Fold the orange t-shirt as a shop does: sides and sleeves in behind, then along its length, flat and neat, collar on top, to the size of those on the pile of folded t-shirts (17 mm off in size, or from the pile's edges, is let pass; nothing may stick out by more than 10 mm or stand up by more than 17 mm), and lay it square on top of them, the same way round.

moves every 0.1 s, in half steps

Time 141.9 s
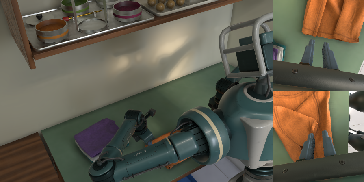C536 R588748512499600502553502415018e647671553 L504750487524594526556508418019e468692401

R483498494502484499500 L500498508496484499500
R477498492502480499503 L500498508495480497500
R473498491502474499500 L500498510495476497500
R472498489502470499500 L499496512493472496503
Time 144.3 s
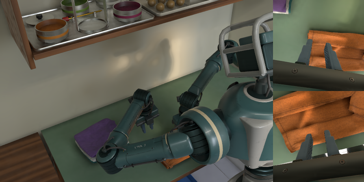C536 R544745495497599516588495548027e595666538 L504745503508599514587486548028e471704427

R462496486503464497500 L501496513493466496500
R465496485503464497500 L503496513493466496503
R465496485503466497500 L501496511493468496500
R468498488502468499500 L501496511492470498500
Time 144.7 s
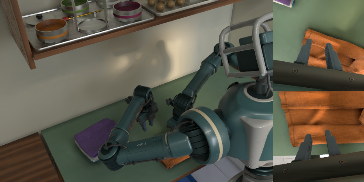C536 R537744492496598517572491569030e590666534 L505744505508599510572487568031e472705432

R471498491502472499500 L502496509492474498500
R477498492502478499500 L502498509495478497500
R481498493502482499500 L500498506497482497500
R485498494500486500500 L501498504496486499500
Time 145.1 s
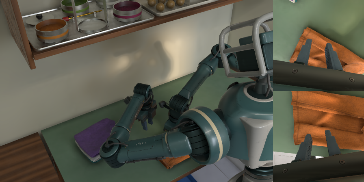C536 R532743490494598518560490579030e586666531 L505743507508599508560489579031e473706435

R491498496500490500500 L501498504498492500500
R494500499 L500500502498496500500
R496500499500498500500
L500500500
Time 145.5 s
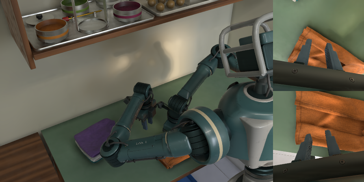C536 R531743489493598517557490581030e586666530 L505743507508599507558490581031e473706436

hold
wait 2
B498503496
B495509490
B492515483
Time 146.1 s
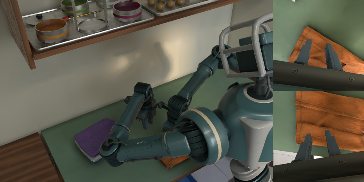C536 R531743489493598517559490580030e586666529 L505743507508599506559490580031e472706436

B489521476
B486526470
B483531465
B482534462
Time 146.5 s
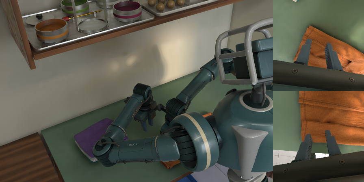C536 R529743483495598518566490575030e587666519 L505743504509599506566490574031e466706437

B482536459
B482537459
B481537459
B482535461
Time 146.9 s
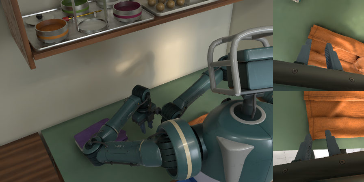C536 R525743477497598518574490566030e588666506 L504743500510599504575490565031e457706438

B483532463
B485528467
B487524472
B490519478
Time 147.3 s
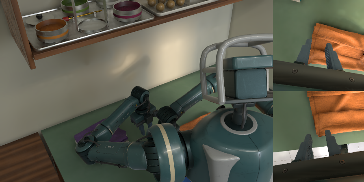C536 R522743472499598518580490559030e587666494 L503743497510599504581490558031e451706440

B493513485
B497507492
hold
hold
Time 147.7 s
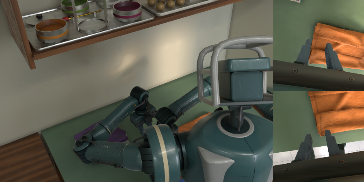C536 R521743472499598518582490557030e586666491 L502743497510599503582490557031e448706441

hold
hold
hold
R500506500 L500506500
R502512500 L500512500
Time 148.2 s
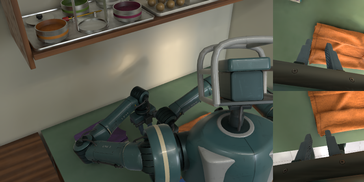C536 R521744472499598518581490557030e586666491 L503743497510599503582490557031e449706441

R502522500 L500522500
R501530502 L500532500
R501542502 L500544500
R504552501 L500552498
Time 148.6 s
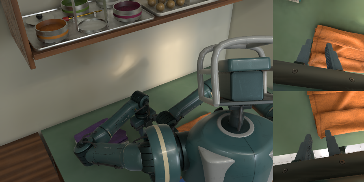C536 R521750472499598518582490557030e586670491 L502750497510599503582490557031e449708440

R504556501 L502554500
R504554501 L500554500
R503546503 L500548500
R503536503 L500538498
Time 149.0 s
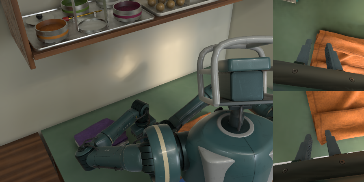C536 R522761472499598518581490557030e585676491 L502761497510599503582490557031e450712437

R502524500 L502524500
R500516500 L500516500
R500508500 L500508500
hold
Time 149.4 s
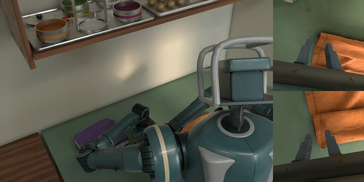C536 R522765473499598518581490557030e584678491 L503765497510599503582490556031e450713437

hold
hold
R500502500 L500502500
R500504500 L500504500
R500506500 L500506500
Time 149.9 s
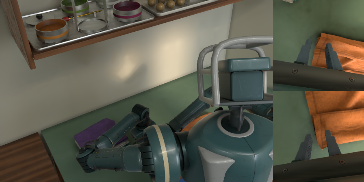C536 R522766472499598518581490557030e584678491 L503766497510599503582490556031e450713437

R500504502 L502506500
R500504502 L502506500
R500504502 L500506500
R500504500 L500506500
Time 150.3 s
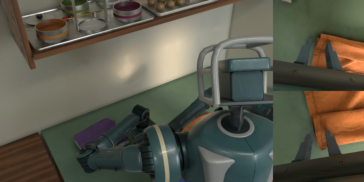C536 R522766473499598518581490557030e584679491 L503767497510599503582490556031e451714437

R500504500 L500506500
R500504500 L502506500
R500506502
L500504500
